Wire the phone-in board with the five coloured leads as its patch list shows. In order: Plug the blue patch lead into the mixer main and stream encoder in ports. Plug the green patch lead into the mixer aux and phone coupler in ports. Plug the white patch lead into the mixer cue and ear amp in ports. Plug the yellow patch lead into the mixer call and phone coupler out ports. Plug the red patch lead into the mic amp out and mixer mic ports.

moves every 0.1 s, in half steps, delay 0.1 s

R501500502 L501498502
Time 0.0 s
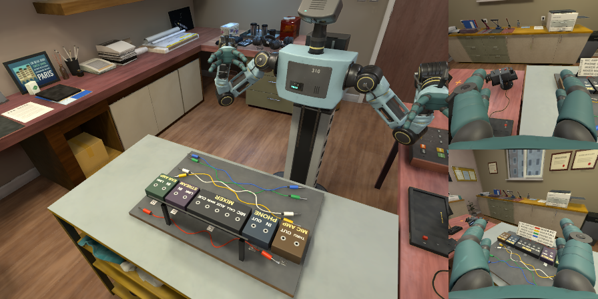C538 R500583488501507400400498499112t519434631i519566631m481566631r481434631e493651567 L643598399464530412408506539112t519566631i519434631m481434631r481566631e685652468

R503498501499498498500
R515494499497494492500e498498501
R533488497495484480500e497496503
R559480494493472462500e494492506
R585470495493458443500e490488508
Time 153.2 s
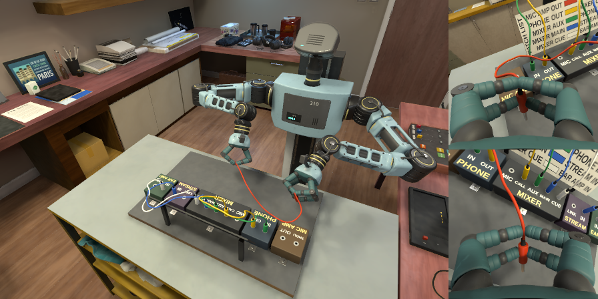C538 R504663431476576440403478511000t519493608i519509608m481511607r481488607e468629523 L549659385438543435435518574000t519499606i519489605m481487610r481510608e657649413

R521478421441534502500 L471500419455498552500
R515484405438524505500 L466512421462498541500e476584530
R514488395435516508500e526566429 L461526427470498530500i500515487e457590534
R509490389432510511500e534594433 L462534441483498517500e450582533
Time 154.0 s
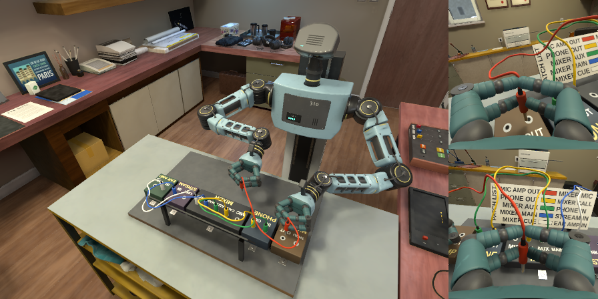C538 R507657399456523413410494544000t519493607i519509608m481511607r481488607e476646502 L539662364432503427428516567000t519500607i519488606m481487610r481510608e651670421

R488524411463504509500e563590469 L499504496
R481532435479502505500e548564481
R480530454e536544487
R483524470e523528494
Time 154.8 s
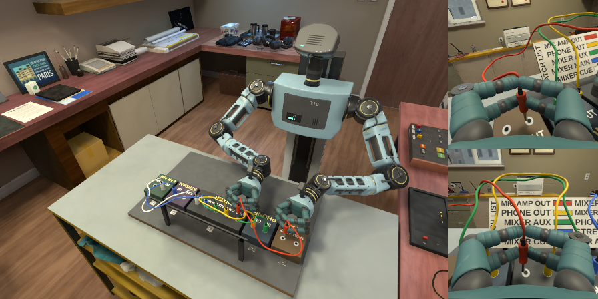C538 R504662381453503412412499547000t519493607i519509608m481511607r481488607e489665495 L538663363432503427428516567000t519500606i519488606m481487610r481510608e649672422

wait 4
R499498503 L499498503
hold
hold
hold
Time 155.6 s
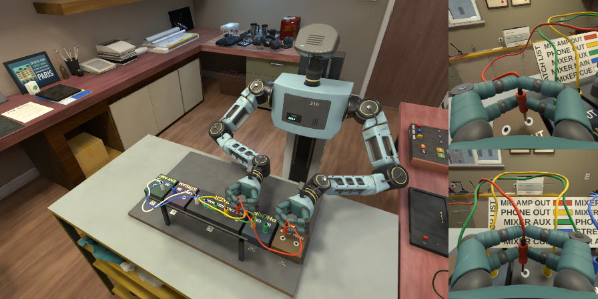C538 R503663381453503412412499547000t519493607i519509608m481511607r481488607e489666495 L538663363432503427428516567000t519500606i519488606m481487610r481510608e649672422

hold
R499500503
Re507512502 L499500503e494512506
R497502503 L497500503e491516512
R495504504e511522507 L495502504e488520513
R494508502e511520507 L495506504
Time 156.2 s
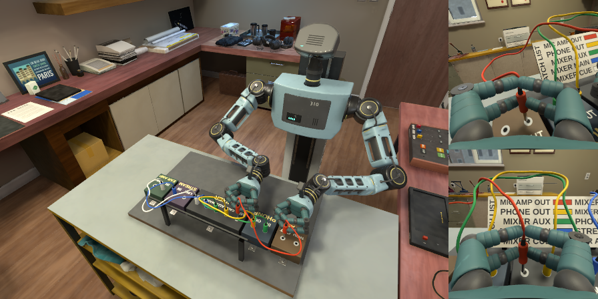C538 R503663381453503412412499547000t519493607i519509608m481511607r481488607e490667495 L537664364432503427428516567000t519500606i519488606m481487610r481510608e648673423

R495514504e513524508 L496512506
R496518501e515524507 L497518503
R499522503e515524507 L499520503
R501522502e517524507 L501522502
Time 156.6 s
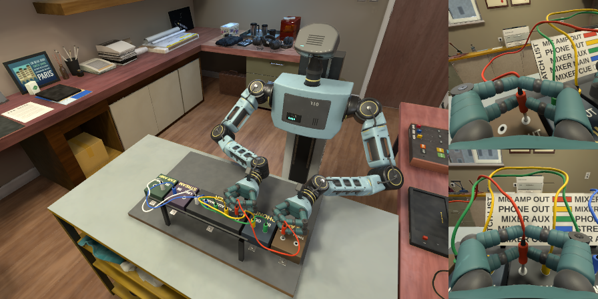C538 R502665381453503412412499547000t519493607i519509608m481511607r481488607e491670497 L537665364432503427428516567000t519500606i519488606m481487610r481510608e647675425

R501524502e517524507 L503524501501500502500e495520517
R501522504e517524507 L503522501505500507500e493526524
R501522504e517522507 L503524501510500511500e491532529
R501524502e517522507 L503524501511500513500e489530529
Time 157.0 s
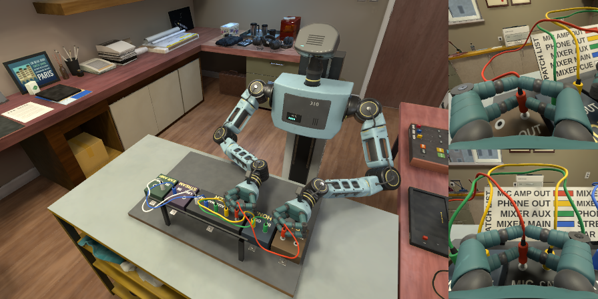C538 R502669381453503412412499547000t519493607i519509608m481511607r481488607e494674498 L537669364432502427428514567000t519500606i519488606m481487610r481510608e647678427

R501524502e517522507 L503524501510500511500e489530529
R501526502e519522506 L500524500e488526527
R501526502e519522506 L500524500e488524526
R501522502e517520507 L500522500m500525476
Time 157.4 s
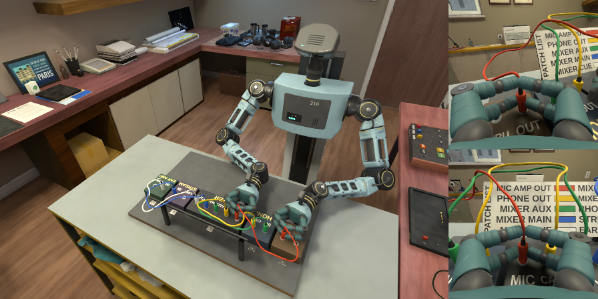C538 R502672381453502412412499547000t519493607i519509608m481511607r481488608e496677499 L537672364432502427427507568000t519500606i519488606m481486611r481509608e645682431

R501516502e515516505
Re512514504 L500516500
Lt500490491
hold
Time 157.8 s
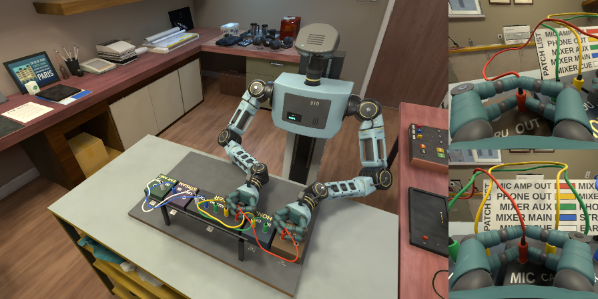C538 R502673381453502412412499547000t519493607i519509608m481511608r481488608e499679500 L537673364432502427427507568000t519500606i519488606m481486611r481509608e644684433

hold
R500510500m500482483 L500510500m500524477r500480482
R500504500t500507493i500486488m500487489r500514488e508508504 L500504500t500496495i500511492m500519483r500486488
R501502502t500497499i500499497m500498497r500503497e513512506 L501500502t500509501i500501499m500507493r500498497
R502498506t500489501i500509501m500506501r500494501e515516507 L501498504t500516502i500494502m500496497r500508500
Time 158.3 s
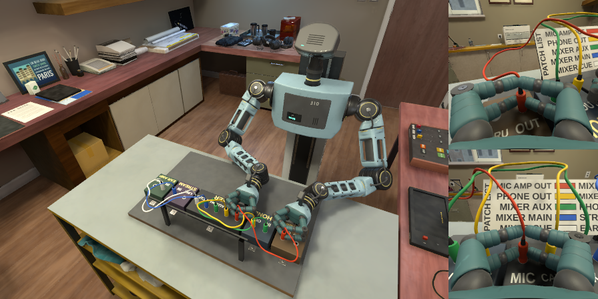C538 R502673381453502412412499547000t519493607i519509608m481511608r481488608e499680500 L537673364432502427427507568000t519500606i519488606m481486611r481509608e644684432

R503498509t500488502i500511502m500507501r500493501e514516510 L505498509t500515503i500491504m500495498r500510501
R506496517t500490502i500512502m500507501r500493501e513516512 L511496513t500514502i500492503m500494498r500509501
R510492522t500496501i500505501m500504501r500496501e514516514 L515492518t500506501i500496502m500496500r500505501
R514490527r500499500e517518517 L519488523m500499500r500501500
